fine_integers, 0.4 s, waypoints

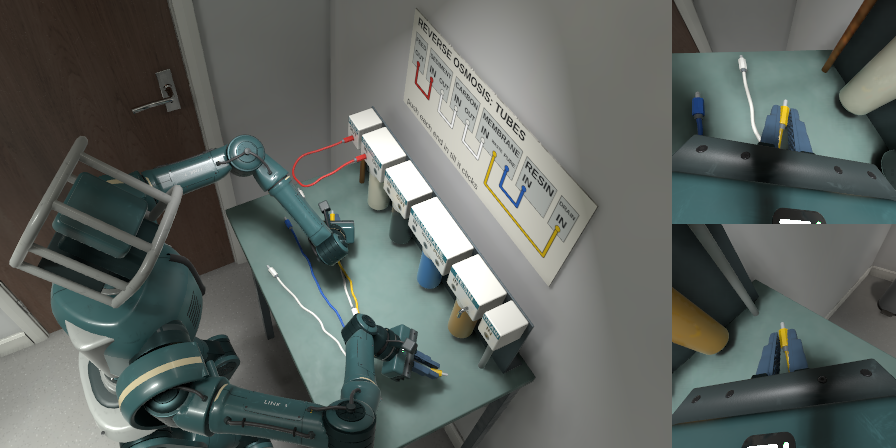R 565 -314 67, 65 -52 -56, -63 -78 -1, 12. L 551 178 42, 36 75 -55, 90 -43 1, 12. Base. Camera 146 -666 1339, 26 52 -82, 90 -44 0
56463,-31364,6672,23854,-8482,12690,1202,55110,17795,4203,-20248,-12809,-10953,1201,0,0,0

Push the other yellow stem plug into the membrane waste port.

47047,-31889,10740,24772,-7025,13181,0,47166,6136,12651,-23740,-8422,-12807,47,6,12,1
